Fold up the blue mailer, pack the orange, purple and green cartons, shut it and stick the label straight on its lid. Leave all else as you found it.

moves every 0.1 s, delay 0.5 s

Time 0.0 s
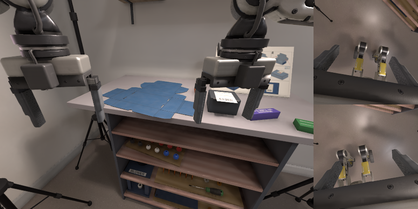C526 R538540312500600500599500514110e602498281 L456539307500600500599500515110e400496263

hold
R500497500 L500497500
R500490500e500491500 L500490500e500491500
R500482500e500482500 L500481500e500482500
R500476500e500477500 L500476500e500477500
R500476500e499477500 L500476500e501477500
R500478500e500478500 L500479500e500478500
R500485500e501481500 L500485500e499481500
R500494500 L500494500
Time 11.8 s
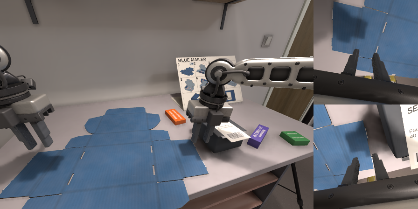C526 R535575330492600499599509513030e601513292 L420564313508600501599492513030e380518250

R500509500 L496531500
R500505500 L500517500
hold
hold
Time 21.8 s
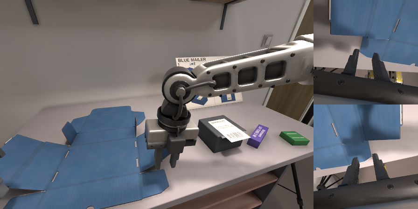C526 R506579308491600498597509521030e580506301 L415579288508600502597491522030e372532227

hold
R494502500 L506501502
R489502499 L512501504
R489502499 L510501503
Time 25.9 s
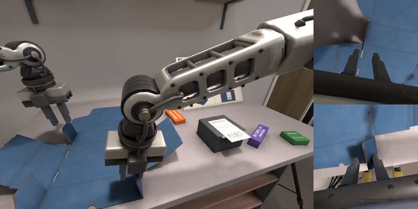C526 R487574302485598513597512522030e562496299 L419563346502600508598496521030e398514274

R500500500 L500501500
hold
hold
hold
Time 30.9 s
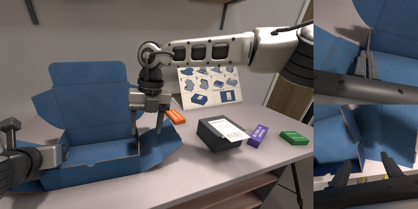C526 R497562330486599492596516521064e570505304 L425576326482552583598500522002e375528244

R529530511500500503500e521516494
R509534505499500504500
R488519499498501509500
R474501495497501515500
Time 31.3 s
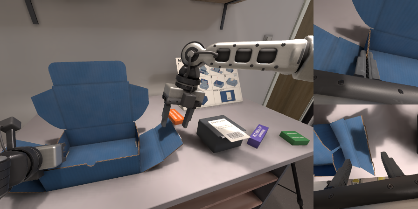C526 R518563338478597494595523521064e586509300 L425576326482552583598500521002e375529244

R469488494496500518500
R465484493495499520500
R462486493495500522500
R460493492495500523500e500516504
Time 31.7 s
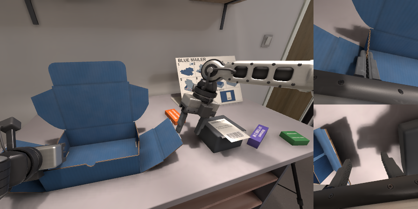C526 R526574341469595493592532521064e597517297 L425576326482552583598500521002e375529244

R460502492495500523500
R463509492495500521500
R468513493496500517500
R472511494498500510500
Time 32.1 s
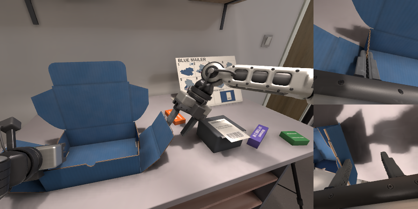C526 R511568338443581487579558518064e598523298 L425576326482552583598500522002e375529244

R475507495500500501500
R478503496501500492500
R480500497503500484500e473470511
R481498497505500478500e465458510
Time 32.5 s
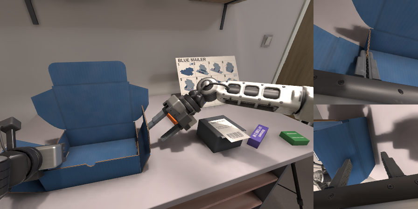C526 R496570334421559482558580513065e596533301 L424576326482552583598500521002e375529244

R479497496506500473500e454452508
R485498497505500475500
R493499500503500486500
hold
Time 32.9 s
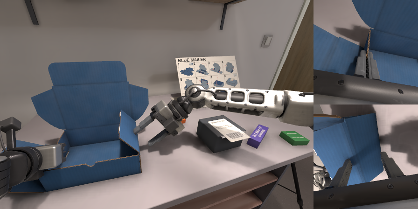C526 R488572333424563483561578514063e592533304 L424576326482552583598500522002e375529244

hold
R501502502501501498465
R503507502502501491500
R504513502503500483500
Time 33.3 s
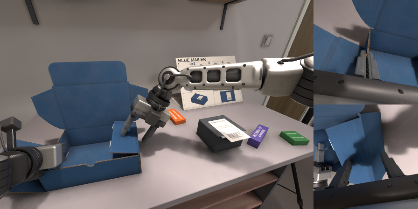C526 R481570331449585488583552519064e574514307 L425576326482552583598500522002e375528244

R501517501504499480500
R501523501504500480500
R501524501504500480500
R501524501504500481500e462493498
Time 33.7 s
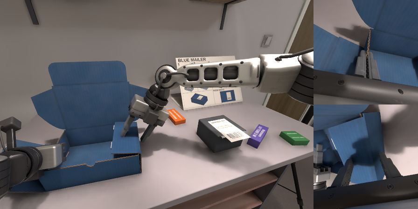C526 R482570331451586489584550519043e574514307 L424576326482552583598500522002e375529244

R502520502504500483500e466495497
R504516502504500485500
R503509502503500491500
R503505502501500496500
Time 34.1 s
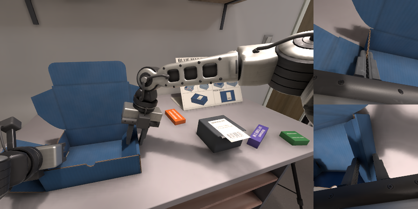C526 R482576331476597494594525521030e562509307 L425576326482552583598500522002e375529244

hold
hold
R506503503500500499475
R508503503
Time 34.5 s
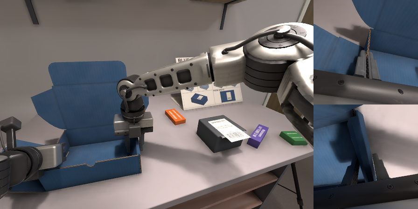C526 R483583331499600500597501522031e547507306 L425576326482552583598500522002e375528244

R508503503
hold
R503508502
R500512501
R500515501
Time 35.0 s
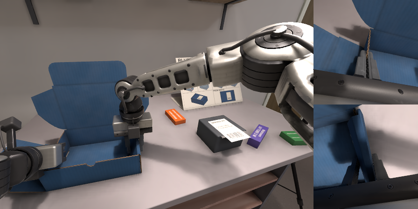C526 R483583331498600500597502522024e548507306 L425576326482552583598500521002e375528244

R499517501
R500517501
R500515500
hold
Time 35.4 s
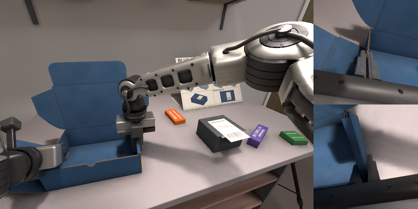C526 R485583332499600500598501522009e548507306 L425576326482552583598500521002e375529244

hold
L499511501497500500540
L499511501497500500540
L497512500497499500540
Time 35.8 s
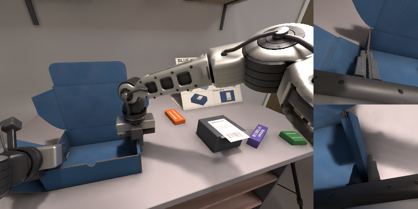C526 R485585332499600501598500522009e548508306 L425576327482552583598500521002e375529244

L497509500498499500525
L497508501499499500500
R500512500499500499504 L497507501
L496500498495500499500
L496488492486500497500
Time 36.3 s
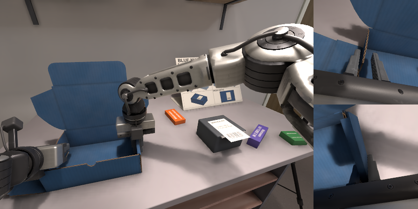C526 R485585332499600501597500522009e548508306 L425576326482553583598500521040e375528245

L498474488481500496500
L497469485477500495500e500485491
L490469483473500493500e500489493
L477477483473501492500e499495490
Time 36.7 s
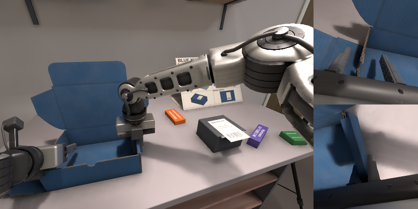C526 R485585332500600501598500522009e548508306 L425577326482555582598499521065e375528245

L462489486477501493500e496502485
L449499488480501495500
L444503489481501495500
L444505490481500495500
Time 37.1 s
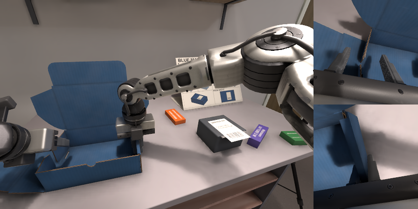C526 R485585332500600501597500522009e548508306 L424568321486575565598499522065e375523240

L443505490482500496500
L448510491483501497500
L456518493485500497500
L470531495489500498500
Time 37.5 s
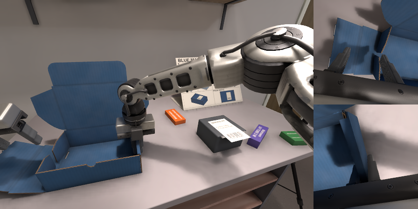C526 R485585332500600501598500522009e548508306 L409561314496593536598497521065e374523235

L485545498e499507500
L501541502500500497500
L515519505503500490500
L523498506504500482500
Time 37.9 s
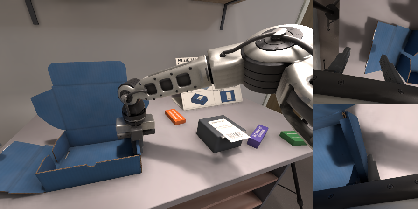C526 R485585332500600501598500522009e548508306 L386564309503599511598494521065e374525234

L525484506505500477500
L527479507505500476500
L532479508505500477500
L535481509505500477500
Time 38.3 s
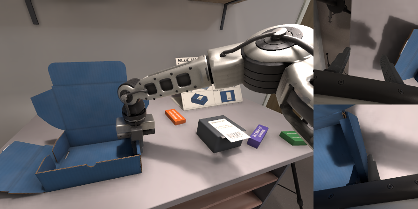C526 R485585332500600501598500522009e548508306 L379579308508600501597492522065e373528235

L537486509505500478500
L537493509505500479500
L538503509504500478500
L535509509504500480500
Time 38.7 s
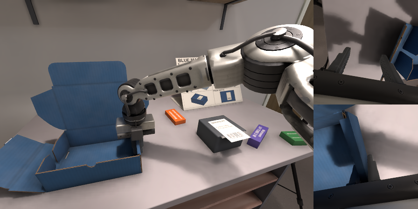C526 R485585332500600501598500522009e548508306 L391573311541591509589458520065e373530234

L530512508503500485500
Re499505502 L525511506502500491500e500513504
L522508505500500499500e500510504
L520504505498500507500
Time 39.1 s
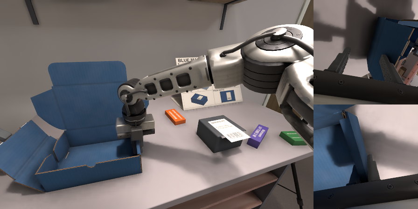C526 R485585332500600501598500522009e548508306 L407567314567572516571431516065e373532234

L520499506497500514500
L520497506496500520500
L521497505494501526500
L515497504494500525500
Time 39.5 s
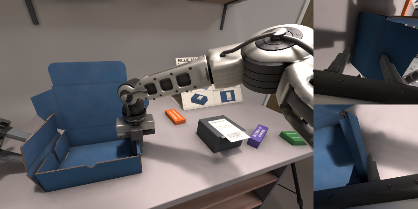C526 R485585332500600501598499522009e548508306 L419571317580557518556418513066e373537235

L507499503497499516500
hold
L499502501499500501500
hold
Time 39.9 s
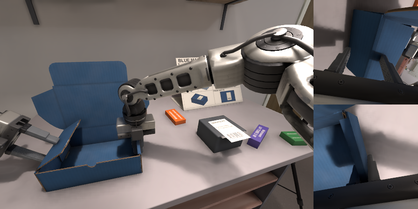C526 R485585332500600501598499522009e548508306 L426571319569571516569430516065e374534240

hold
L497507501498500509464
L495513500496500517500
L497518500495500520500e509489518
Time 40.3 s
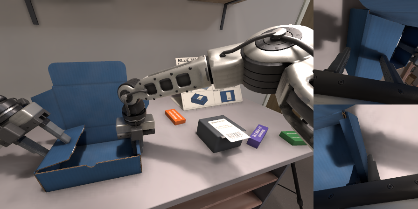C526 R485585332500600501598499522009e548508306 L430570319550586512584448519066e376530246

L500522501495500519500e510487518
L500524501496500519500e512491521
L499525501496500518500e512494521
L498523501496500517500
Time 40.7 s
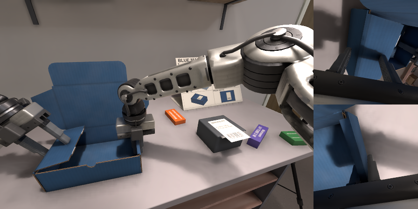C526 R485585332500600501598499522009e548508306 L429571319543590510588456520034e377528249

L497518500496500514500
L497511500498500508500
L498505500499500503500
hold
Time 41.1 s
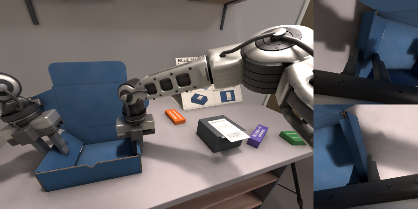C526 R485585332500600501598500522009e548508306 L429578319516599504596483522030e382524257

hold
L495502500499500501476
L492502499
L492502499
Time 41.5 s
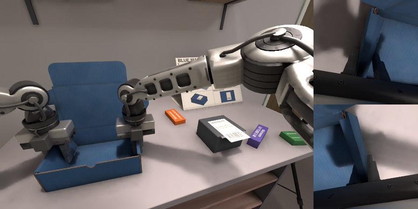C526 R485586332500600501598500522009e548508306 L428583319501600501597499522030e384523262

hold
L497508500
L500512501
L500515501
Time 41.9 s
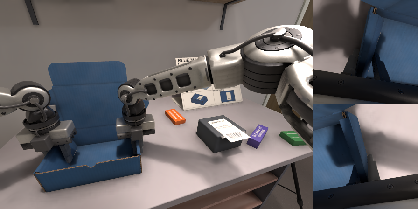C526 R485586332500600501598500522009e548508306 L428584319501600500598499522025e384523261

L500517500500501500497
hold
hold
hold
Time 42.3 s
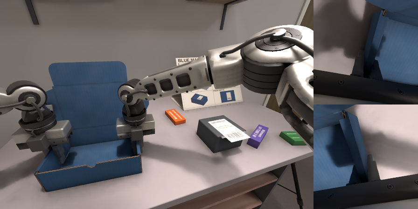C526 R485586332500600501598500522009e548508306 L426583319500600500597500523009e384523261

L501511500498500499497
L501511500498500499497
hold
L501510500499501499497
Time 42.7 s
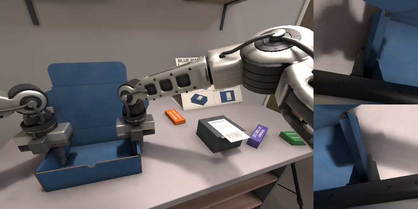C526 R485586332500600501598500522009e548508306 L426585319499600501597501522010e384524261

L501510500499500499497
L501510500499500499497
L501509500499500499497
R501505500 L502505500499500499497
R503501501 L504501501499500499497
R511500504499499500500 L513500503
R520500507 L522500505499499499504
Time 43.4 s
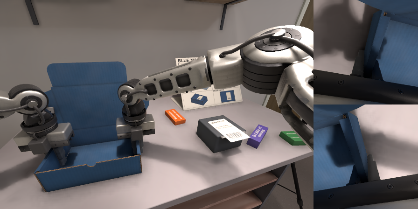C526 R485586332500600501598500522009e548508306 L426585319499600501597501523009e384524261

R525500509499498500500 L527500506
R525500510 L527500507500498500500
R525501511500498500500 L527501507500498500500
R524501510e517499499 L526501506e515495516
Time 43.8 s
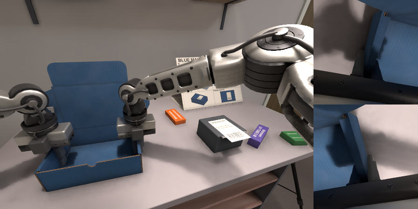C526 R487585333500600501597500523009e550508306 L428585319499600501597500523009e385523262

R515500506499499500500e510498498 L517500504
L506500501
R499501500 L500500500500500499500
hold
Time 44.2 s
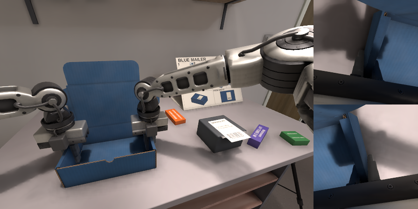C526 R498585337500600501597500525009e559508306 L439585322499600500597501526009e391522269

L500501500
hold
hold
R499501500500500500513 L500501500500500500513
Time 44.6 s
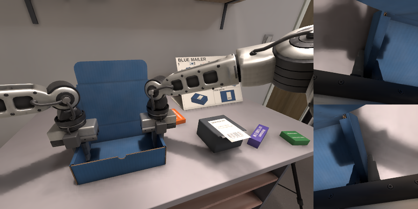C526 R502585338500600500596500526009e562507306 L444585323500600500596500526009e393521272

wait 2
R500500500 L500500500
R500490500 L500490500
R501472500 L500473500
R502459500 L501461500
